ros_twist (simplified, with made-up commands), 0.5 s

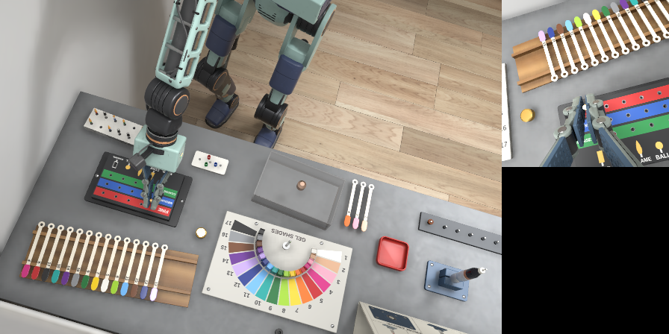R 715 88 91, 48 13 -87, 28 -96 1, 5. Base. Camera 942 356 1161, -37 -10 -92, -53 84 11

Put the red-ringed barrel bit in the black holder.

twist: {linear: {x: -0.002, y: 0.002, z: -0.025}, angular: {x: 0.00, y: 0.00, z: 0.00}}
gripper: {position: 0.000}
cmd_vel: {linear: {x: 0.000, y: 0.000}, angular: {z: 0.000}}
